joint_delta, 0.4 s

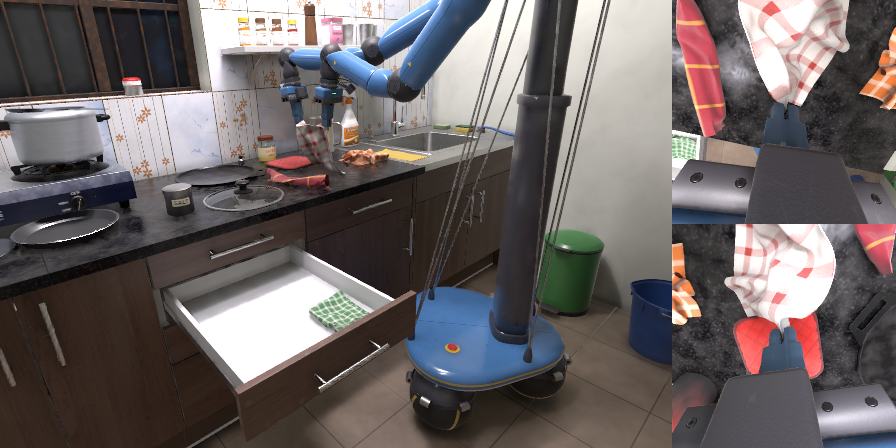R joints 1 55 40 5 -103 -147, 685 -206 992, -14 9 -99, 55 83 0, 2. L joints -35 34 78 0 -103 2, 554 -116 992, 14 -9 -99, -55 -84 0, 2. Torso joints 740. Base. Camera 215 1294 1182, 20 -91 -37, -98 -21 -4

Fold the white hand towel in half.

R499504473500522499499 L500496488500515500499 T538 B500500500
